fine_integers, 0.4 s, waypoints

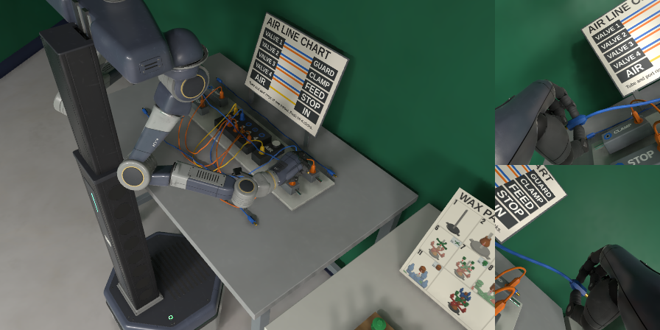R 363 -395 1017, 76 -15 -63, 65 15 75, 3, tips 18 33 107, 19 59 108, 7 44 64, -10 42 58, -21 41 52. L 362 304 1017, 63 -17 -76, -77 0 -64, 4, tips 17 -33 107, 19 -58 108, 7 -44 67, -10 -41 60, -21 -41 54. Base. Camera -377 -1048 1980, 45 56 -70, 79 -61 1
36262,-39468,101695,15762,17093,5819,340,1789,3300,10656,1859,5870,10752,662,4411,6435,-975,4227,5782,-2141,4068,5214,36240,30395,101717,-18080,19290,-8330,376,1711,-3261,10677,1864,-5834,10781,661,-4439,6726,-1009,-4146,5974,-2111,-4069,5396,0,0,0

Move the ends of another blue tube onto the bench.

30842,-39626,96529,17788,18279,2802,0,1789,3500,10556,1859,5670,10652,662,4412,6635,-975,4227,5882,-2141,4068,5414,30821,30460,96528,-19576,20136,-5562,30,1717,-3439,10576,1919,-5411,10577,663,-4440,6649,-1024,-4149,5924,-2065,-4070,5403,-18,-11,1
